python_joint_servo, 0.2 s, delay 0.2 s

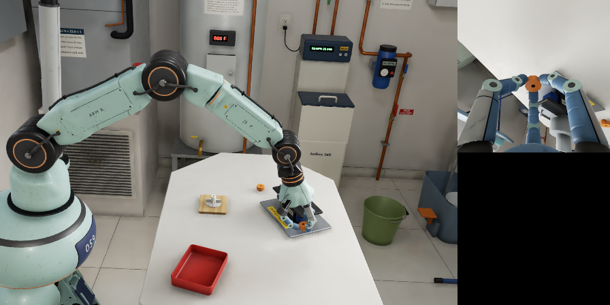R joints -2 47 73 3 36 -121, 683 34 81, 31 5 -95, -50 86 -12, 22, tips 0 -20 146, 17 9 146, -16 8 146. Torso joints 302. Base. Camera 474 -980 807, -1 89 -45, 100 4 5
arm.servo_j([-0.037, 0.824, 1.280, 0.054, 0.622, -2.120])
arm.gripper.move(0.022)
arm.move_thumb(0.000, -0.020, 0.146)
arm.move_index(0.017, 0.009, 0.146)
arm.move_middle(-0.016, 0.008, 0.146)
torso.move(0.302)
base.move(0.000, 0.000, 0.000)

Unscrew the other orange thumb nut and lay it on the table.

arm.servo_j([0.020, 1.046, 0.895, 0.062, 1.069, -1.812])
arm.gripper.move(0.007)
arm.move_thumb(0.000, -0.010, 0.142)
arm.move_index(0.010, 0.001, 0.142)
arm.move_middle(-0.012, 0.003, 0.144)
